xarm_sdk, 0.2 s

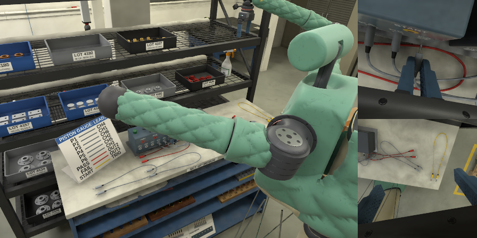R 600 -589 552, 0 0 -100, 0 -100 0, 110. L 676 -29 45, 31 -13 -94, -37 -93 0, 10. Camera -20 901 957, 49 -68 -55, -80 -60 3
right.set_servo_cartesian([599.6, -589.0, 552.4, -180.0, 0.1, 0.0])
right.set_gripper_position(850)
left.set_servo_cartesian([676.4, -29.1, 45.5, 179.9, -19.4, -21.9])
left.set_gripper_position(81)

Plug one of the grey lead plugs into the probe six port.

right.set_servo_cartesian([599.7, -588.8, 552.4, -179.9, 0.2, -0.1])
left.set_servo_cartesian([682.5, -31.2, 46.0, 179.9, -19.4, -21.9])
left.set_gripper_position(2)
